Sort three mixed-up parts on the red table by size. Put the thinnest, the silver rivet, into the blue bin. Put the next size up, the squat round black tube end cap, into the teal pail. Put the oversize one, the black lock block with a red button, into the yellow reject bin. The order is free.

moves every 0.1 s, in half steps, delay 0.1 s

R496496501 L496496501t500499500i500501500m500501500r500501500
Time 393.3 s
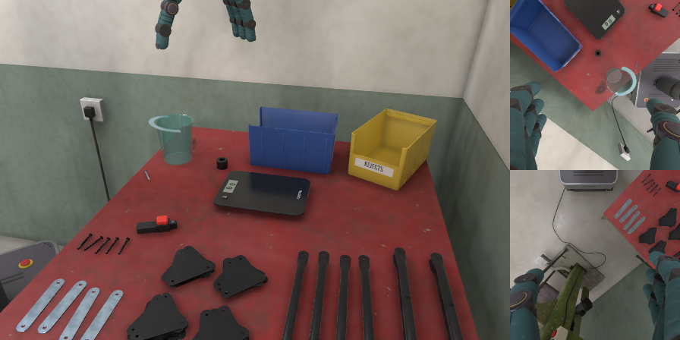C529 R401539320500600500585500553202t500381732i537616735m500616735r463616735e306412366 L471557524500600500415500447202t500620732i537383734m500383734r463383734e394388511

L496502493500496500500t500494500i500506500m500506500r500506500
L494512479500492500500t500488500i500512500m500512500r500512500
L488524463500486500500t500489500i500512500m500512500r500512500
L486534450501480498500t500491500i500511500m500511500r500511500
L484542437501476498500t500493500i500511500m500511500r500511500
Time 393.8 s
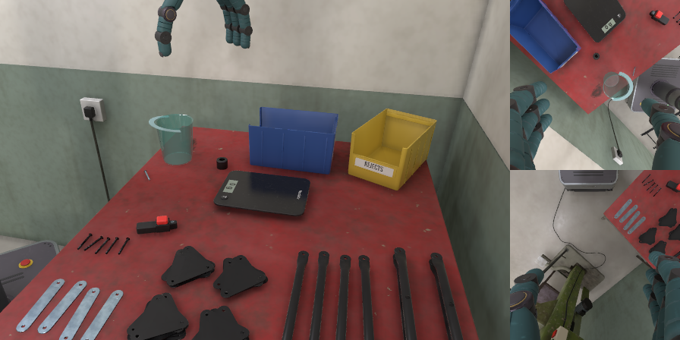C529 R400539320500600500585500553202t500381732i537616735m500616735r463616735e306412366 L469561519500600500420500440183t500608732i537396735m500396735r463396735e396389509

L483550426500472500500t500494500i500511500m500511500r500511500
L482554421498470499500t500494500i500511500m500511500r500511500
L481554419499470498500t500493500i500511500m500511500r500511500
L480552421499470498500t500492500i500511500m500511500r500511500
L480552421498470499500t500491499i500511500m500511500r500511500
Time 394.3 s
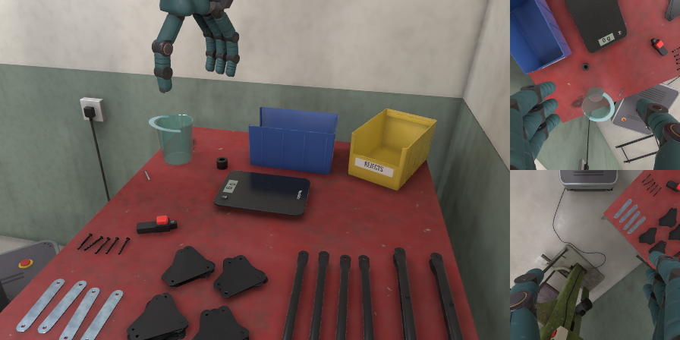C529 R401539320500600500585500553202t500381732i537616735m500616735r463616735e306412366 L466576498500600500441500420156t500598733i537414735m500414735r463414735e404394500

L480554421498470499500t500491499i500512500m500512500r500512500
L480554421499470498500t500490499i500512500m500512500r500512500
L481554419499472498500t500490500i500512500m500512500r500512500
L478552420499472498500t500489500i500512500m500512500r500512500
L478552420498470499500t500489500i500512500m500512500r500512500
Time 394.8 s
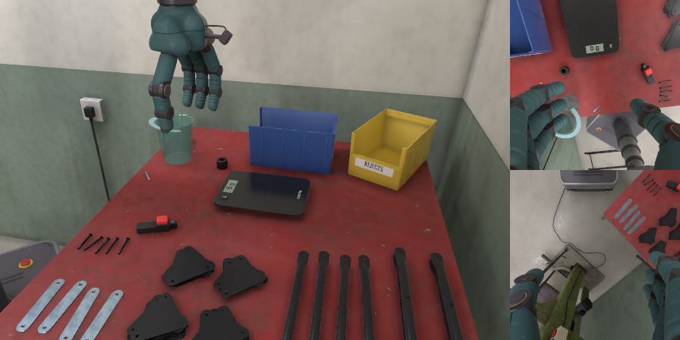C529 R400539320500600500585500553202t500381732i537616735m500616735r463616735e306412366 L461592477500600501467501406124t500584732i537432735m500432735r463432735e414402483

L480554421498470499500t500488500i500512500m500512500r500512500
L482554421499470498500t500489500i500512500m500512500r500512500
L481554419499470498500t500489500i500512500m500512500r500512500
L481552419499470498500t500488500i500512500m500512500r500512500
L480552421499472498500t500488500i500512500m500512500r500512500
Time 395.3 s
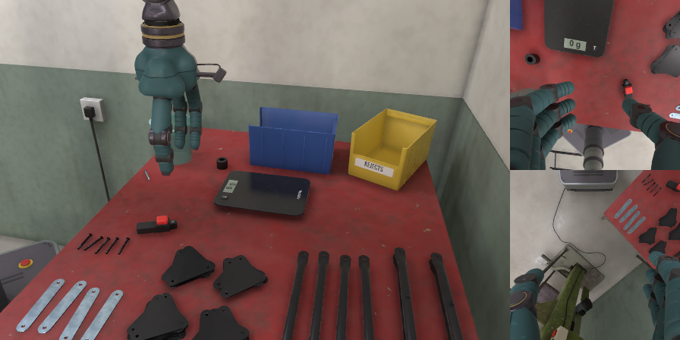C529 R400539320501600500585500553202t500381732i537616735m500616735r463616735e306412366 L457608455499600501497501400090t500568732i537450735m500450735r463450735e421414461

L481550423497472497500t500488500i500511500m500511500r500511500
L484546428496474499500t500488500i500505500m500505500r500505500
L484540441498478499500t500488500i500504500m500504500r500504500
L487532452499482498500t500488500
L489520466499488498500t500488500
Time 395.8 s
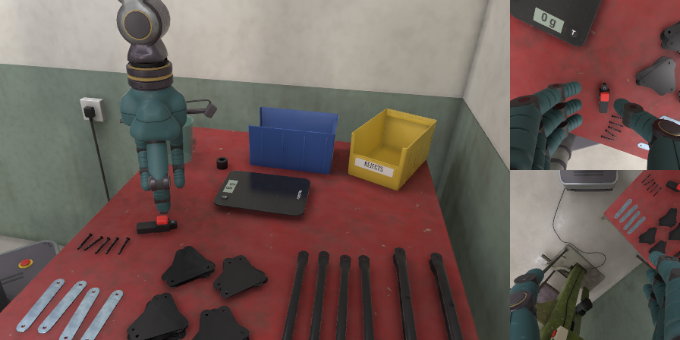C529 R401539320500600500585500553202t500381732i537616735m500616735r463616735e305412366 L453622436499600501522501402061t500551732i537462735m500462735r463462735e422426442

L493512475496492499500t500497499i500503499m500503499r500503499
L496504486496496499500t500489497i500507498m500507498r500507498
Lt500496500i500501500m500500501r500499500
Lt500492499i500502500m500502500r500502500
Lt500501501i500496501m500497501r500497501
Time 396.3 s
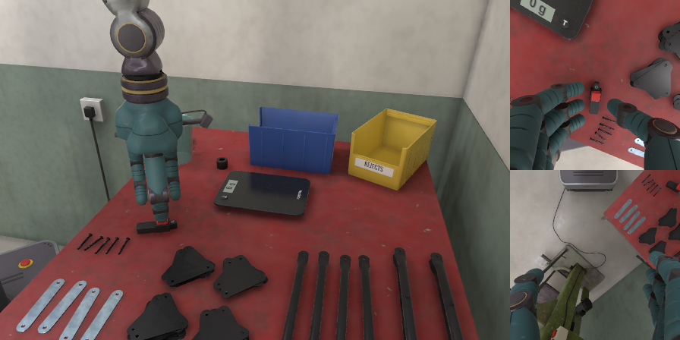C529 R400539320500600500585500553202t500381732i537616735m500616735r463616735e306412366 L452625432500600500527500404045t500539731i537466734m500466734r463466734e422430438

Lt500501501m500498500
hold
hold
L495494503r500499500
hold
L498494501
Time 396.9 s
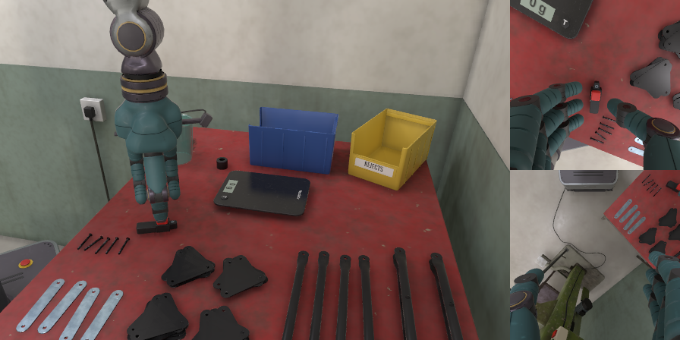C529 R400539320500600500585500553202t500381732i537616735m500616735r463616735e306412366 L452625432500600500527500404048t500539732i537463734m500464735r463464734e423430439

hold
hold
hold
L498500501500504500500
L498506501500508500500
L498508501500508500500
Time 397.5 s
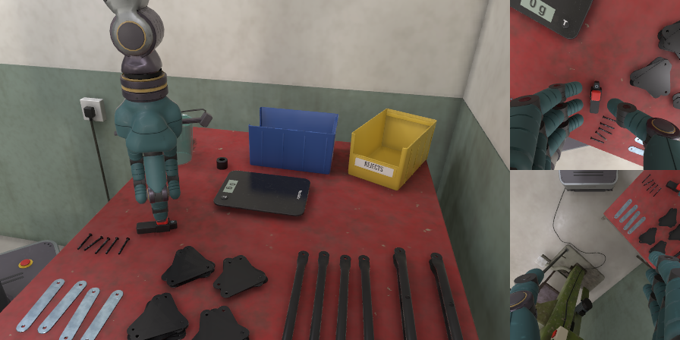C529 R400539320500600500585500553202t500381732i537616735m500616735r463616735e306412366 L452625432500600500526500404048t500539732i537463734m500464735r463463734e423430439

L498508501501508498500
L497506503501508498500
L495506503500506500500
L496506501
L498508501
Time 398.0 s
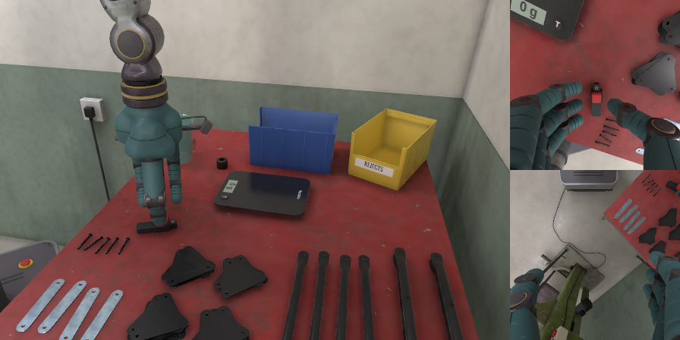C529 R400539320500600500585500553202t500381732i537616735m500616735r463616735e306412366 L452628432500600500519500402048t500539732i537463734m500464735r463463734e424432439

L498508499
L498506499
L498506501
L498506501
L498508501
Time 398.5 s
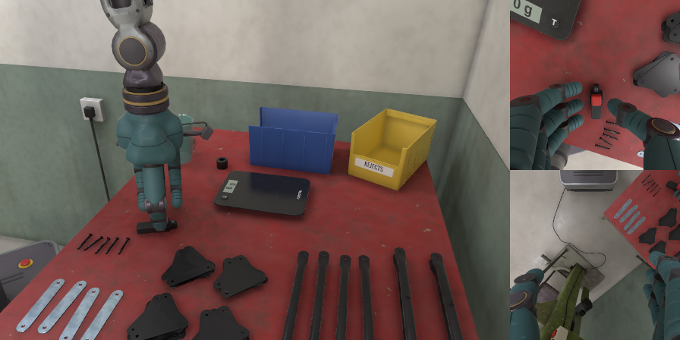C529 R400539320500600500585500553202t500381732i537616735m500616735r463616735e306412366 L452631432500600500519500402048t500539732i537463734m500464735r463463734e426435438

L498506501
L498506501
L498506499
L498508499
L498508499
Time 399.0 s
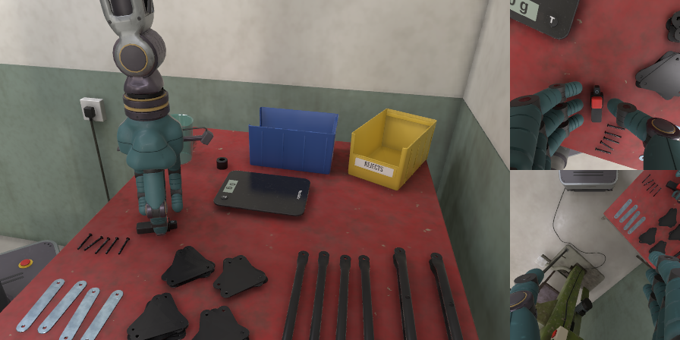C529 R400539320500600500585500553202t500381732i537616735m500616735r463616735e306412366 L452634432500600500519500402048t500539732i537463734m500464735r463463734e427438438

L498508501
L498506501
L498506501
L498506501
L498496501
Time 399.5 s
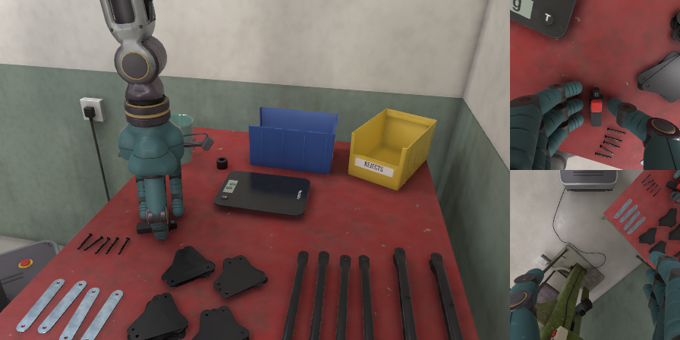C529 R400539320500600500585500553202t500381732i537616735m500616735r463616735e306412366 L452637432500600500519500402047t500539732i537463734m500464735r463463734e429440438

hold
hold
hold
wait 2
L494496500t500499500i500501500m500501500r500501500
L491498502t500493500i500506500m500507500r500506500
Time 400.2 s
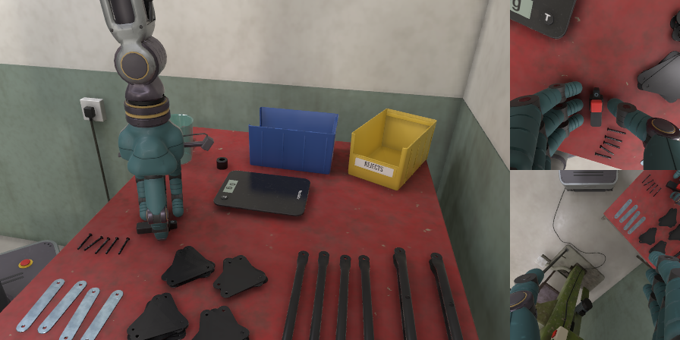C529 R400539320500600500585500553202t500381732i537616735m500616735r463616735e306412366 L452637432500600500519500402048t500539732i537463734m500463734r463463734e429440438

Lt500488500i500512500m500512500r500512500
Lt500488500i500512500m500512500r500512500
Lt500499500i500501500m500501500r500501500
L498498501t500495498i500501499m500502499r500501499
Lt500491497i500503499m500504499r500503499
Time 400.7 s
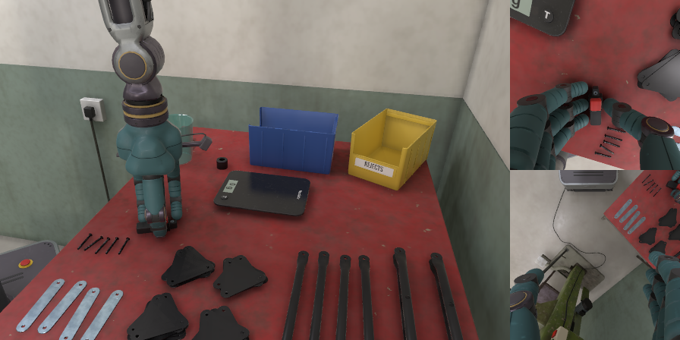C529 R400539320500600500585500553202t500381732i537616735m500616735r463616735e306412366 L451637432500600500519500402028t500530732i537474734m500475735r463474734e429440439

Lt500489497i500506499m500506499r500506499
L498494501
L499486502502502499500m500506498
L503474503502504499500m500508498
L509456505502506499500i500501500r500503499
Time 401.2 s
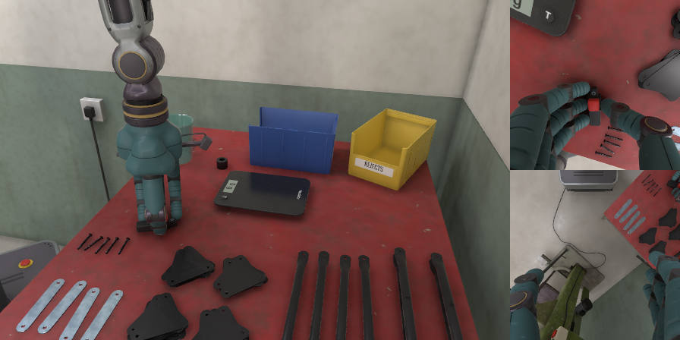C529 R400539320500600500585500553202t500381732i537616735m500616735r463616735e306412366 L451636432500600501518501402024t500525731i537478733m500474735r463476734e428439437

L512442508505508497500
L519428512507512496500
L526416512509514497500
L537408517511514497500
L547410523512516495500
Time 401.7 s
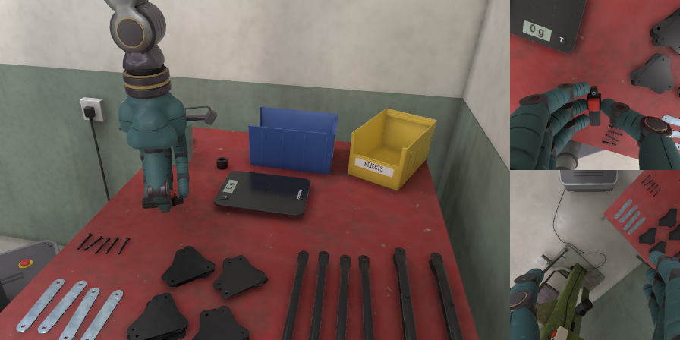C529 R400539320500600500585500553202t500381732i537616735m500616735r463616735e306412366 L456620434503600504509504400023t500526731i537479733m500474735r463477734e418427435

L560418529512516495500
L569428533512516495500
L580442539512516493500
L588456541511516493500
L591472544511516493500e520518504
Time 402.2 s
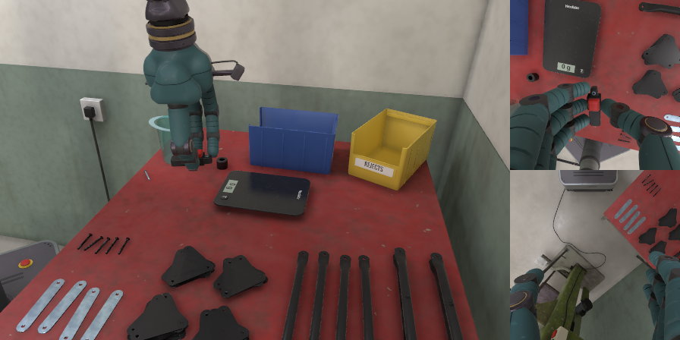C529 R400539320500600500585500553202t500381732i537616735m500616735r463616735e306412366 L473600442508599511495512401023t500526731i537479733m500474735r463477734e410417435

L594482547509516490500
L595490545509516490500
L593492545509516490500
L593496545507518490500
L594496547506518487500
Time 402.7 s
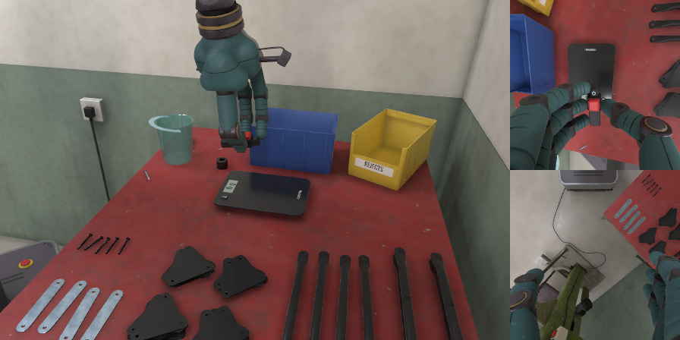C529 R401539320500600500585500553202t500381732i537616735m500616735r463616735e305412366 L499596454516597518480521404023t500526731i537479733m500474735r463477734e417422438

L594496549506516487500
L593496547505516489500
L593496545505516489500
L595496545504516487500t500495499m500509497
L594494547504518487500
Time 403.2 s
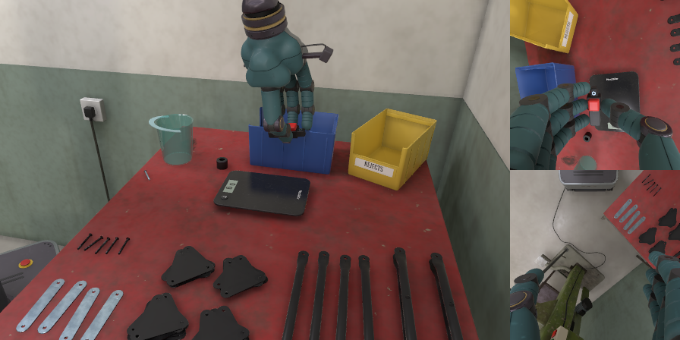C529 R400539320501600500585500553202t500381732i537616735m500616735r463616735e305412366 L525597467525595520467528410023t500526731i537479733m500474735r463477734e427431445

L592494549504518487500
L592494547502518486500
L592496547502518486500
L594496547502516486500
L592496547502516486500
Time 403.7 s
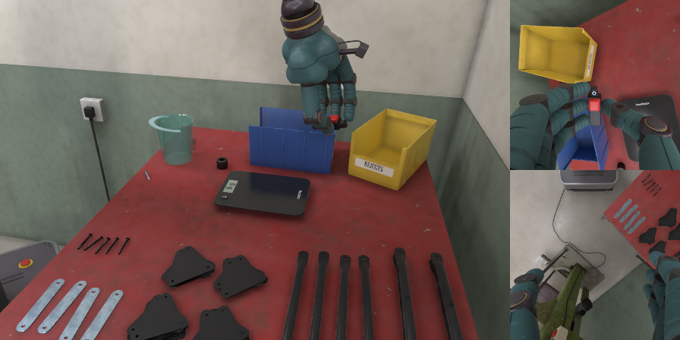C529 R400539320501600500585500553202t500381732i537616735m500616735r463616735e305412366 L552596480536591519456535417023t500526731i537479733m500475735r463477734e437441456

L594494547502518486500
L592494549500518485500
L594494549501518484500
L594494549501518484500
L589496545500516485500
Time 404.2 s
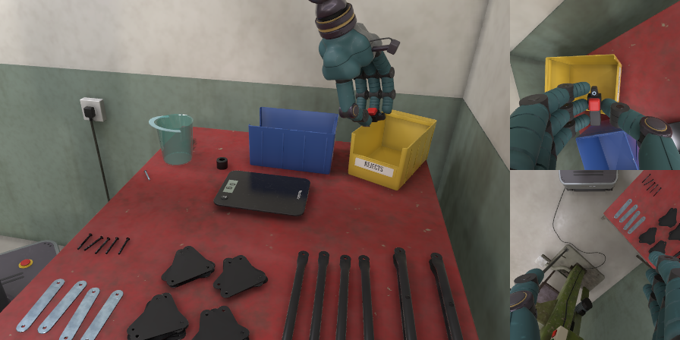C529 R400539320500600500585500553202t500381732i537616735m500616735r463616735e305412366 L578597492546587516447542426023t500526731i537479733m500475735r463477734e446454472

L585494544498516485500
L574494537498514485500
L559494532498512487500
L543494523497510489500
L530492519498506491500
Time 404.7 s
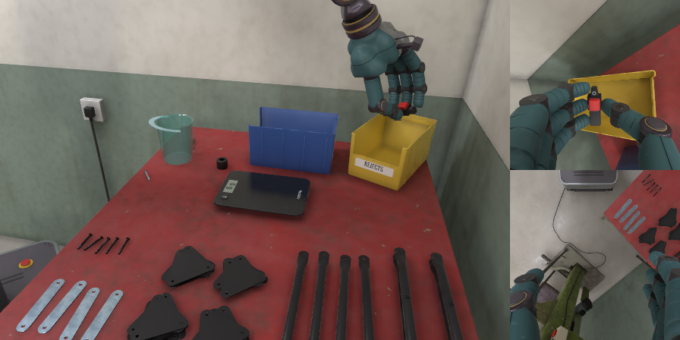C529 R401539320500600500585500553202t500381732i537616735m500616735r463616735e305412366 L600597502554583510441546434023t500526731i537479733m500475735r463477734e452472488

L514494510
L502494501500502494500
hold
L496494501
L496496501
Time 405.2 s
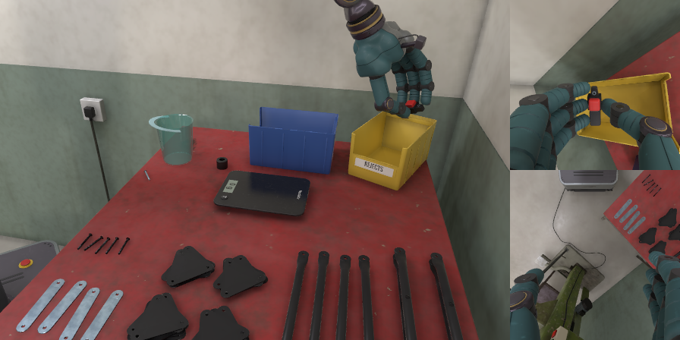C529 R401539320500600500585500553202t500381732i537616735m500616735r463616735e305412366 L604597505558581508441549436023t500526731i537479733m500475735r463477734e452476492

L494508500498500499500
L492522500498500501500
L491538502497500503500
L492552500497500503500
L494564500
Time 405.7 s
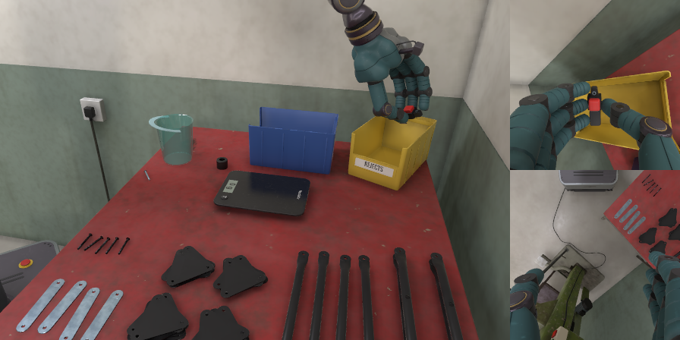C529 R400539320500600500585500553202t500381732i537616735m500616735r463616735e305412366 L603602505557582507440547435023t500526731i537479733m500475735r463477734e453481493

L494572500
L496572501
L496566501
L496552501
L496540501
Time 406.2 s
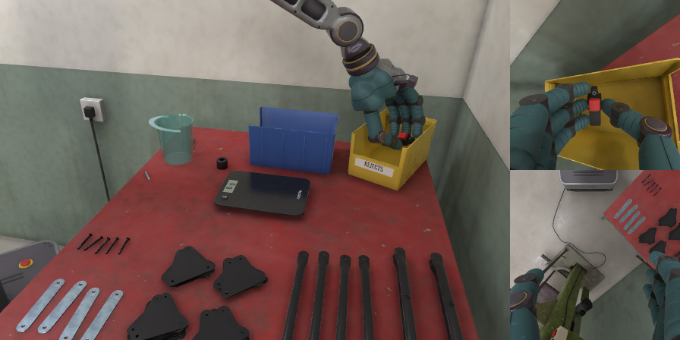C529 R401539320500600500585500553202t500381732i537616735m500616735r463616735e305412366 L603622505555583507440545434023t500526731i537479733m500475735r463477734e453502494

L496524501
L494514500
hold
hold
hold
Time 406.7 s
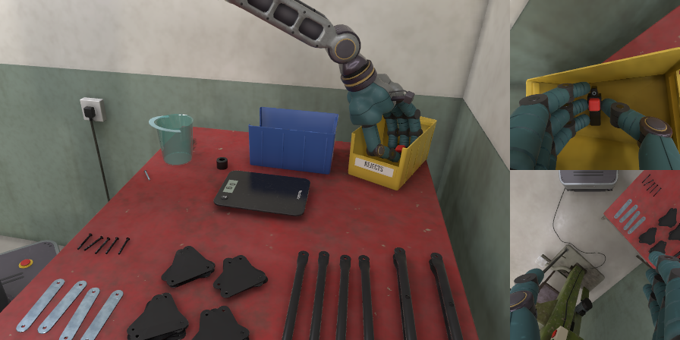C529 R400539320500600500585500553202t500381732i537616735m500616735r463616735e305412366 L603630505556583507440546434023t500526731i537479733m500475735r463477734e451514494

hold
hold
hold
L491494502t500497499m500505498r500501500
Lt500501500m500501500r500501500
Li500499500m500499500r500499500
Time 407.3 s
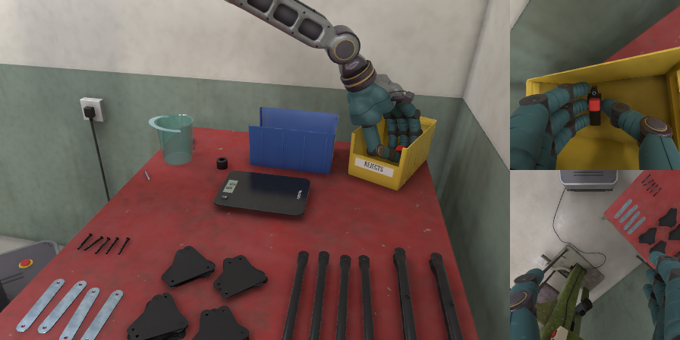C529 R400539320500600500585500553202t500381732i537616735m500616735r463616735e305412366 L603630505556583507440546435024t500527731i537479733m500474735r463477734e451514495

Lt500502500i500498500m500498500r500498500
Lt500502500i500497500m500497500r500497500
Lt500503500i500496500m500497500r500497500
Lt500503500i500495500m500497500r500496500
Lt500503500i500495501
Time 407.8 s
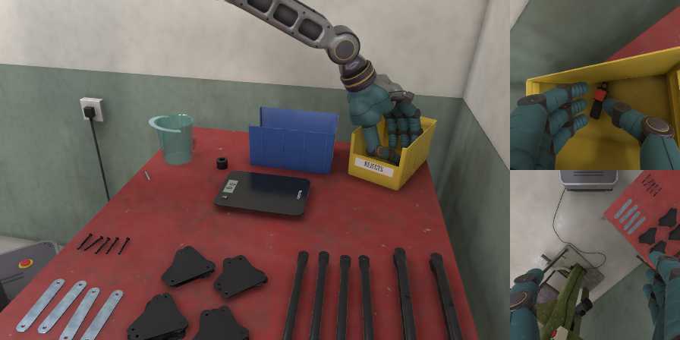C529 R400539320500600500585500553202t500381732i537616735m500616735r463616735e305412366 L603630505556582507440546435031t500530732i537475733m500471735r463474734e451514495

Li500496501r500497500
hold
L492486500t500501500
L492474500i500499500
L492456500
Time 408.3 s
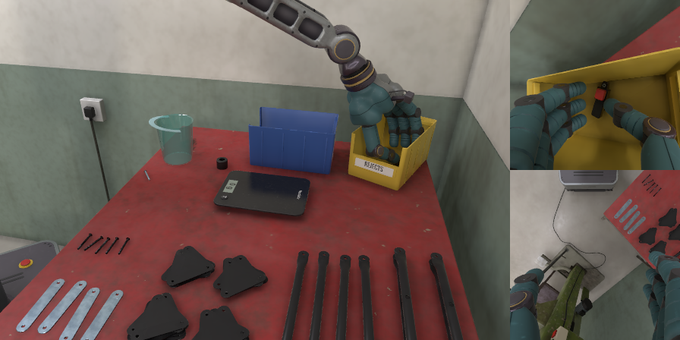C529 R401539320500600500585500553202t500381732i537616735m500616735r463616735e305412366 L604629505557582507440546435035t500532732i537471734m500470735r463470734e451513495

L490442499
L492424500
L491412502
L493406502501500504500
L496412501500500508500
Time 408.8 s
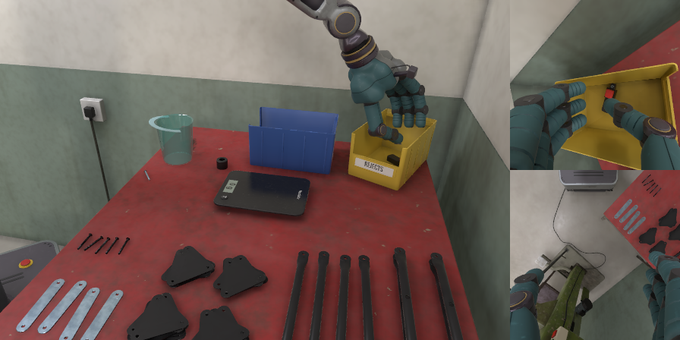C529 R400539320500600500585500553202t500381732i537616735m500616735r463616735e305412366 L603612505558582507441547435035t500533732i537470734m500470735r463470734e453490493

L498426501500502513500
L499444504500504515500
L497462503500502513500
L495482503
hold
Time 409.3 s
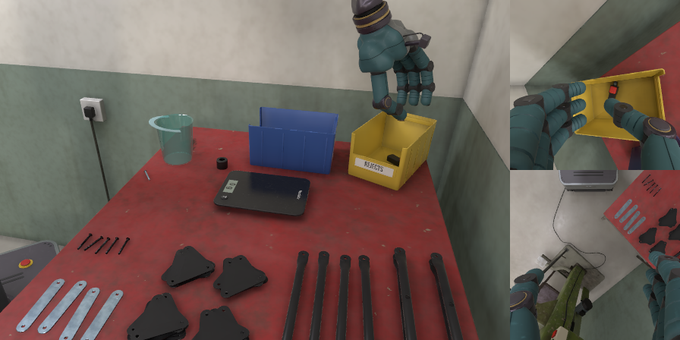C529 R401539320500600500585500553202t500381732i537616735m500616735r463616735e305412366 L603597505549587506435541436035t500533732i537470734m500469735r463470734e453486494

hold
hold
hold
hold
L490492499
hold
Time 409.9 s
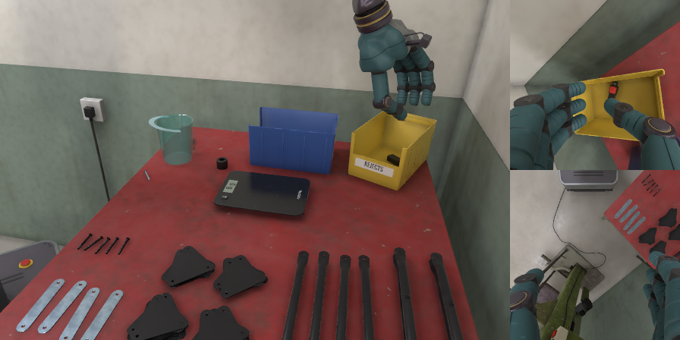C529 R400539320500600500585500553202t500381732i537616735m500616735r463616735e305412366 L603597505549587506435541436035t500533732i537470734m500469735r463470734e453487494

L492492500
hold
hold
Lr500499501
Lt500507503i500488504m500493502r500488504
